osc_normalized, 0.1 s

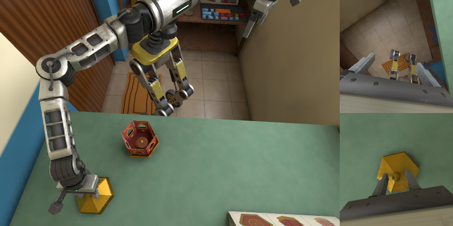R 320 -726 64, 20 -23 -95, -76 -65 0, 45. L 365 174 307, 0 0 -100, 0 -100 0, 110. Base. Camera 531 -546 745, -29 36 -89, 73 68 3

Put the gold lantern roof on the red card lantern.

[0.000, 0.000, 0.000, 0.000, 0.000, 0.000, 0.91, 0.000, 0.000, 0.000, 0.000, 0.000, 0.000, -1.00, 0.000, 0.000, 0.000]
